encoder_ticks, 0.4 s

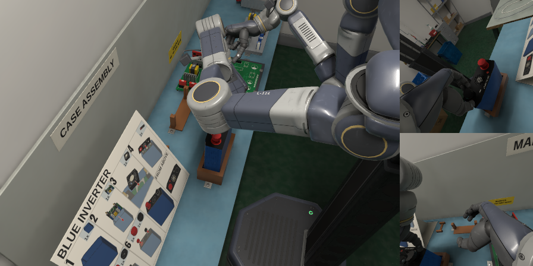R joints 11 -4 29 115 56 -84 1, 411 -232 253, 20 74 -64, 97 -25 0, 50, tips 15 14 124, 24 79 125, 6 80 125, -10 40 66, -21 39 60. L joints -16 68 -81 55 87 -116 -145, 361 -52 202, 0 1 -100, 79 -62 0, 33, tips 15 -23 125, 24 -71 126, 6 -71 125, -10 -42 58, -22 -41 52. Torso joints 686. Base. Camera 253 622 950, 16 -59 -79, -96 -29 2
2173,2000,2377,3353,2688,1087,2064,50,15,14,124,24,79,125,6,80,125,-10,40,66,-21,39,60,1868,2822,1127,2669,3038,731,403,33,15,-23,125,24,-71,126,6,-71,125,-10,-42,58,-22,-41,52,686,0,0,2048

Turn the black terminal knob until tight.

2172,1998,2376,3352,2688,1090,2063,50,15,15,124,24,79,125,6,80,125,-10,40,65,-21,39,60,1912,2812,1139,2673,3092,777,528,33,15,-23,125,24,-71,126,6,-70,125,-10,-40,66,-22,-39,60,687,0,0,2048
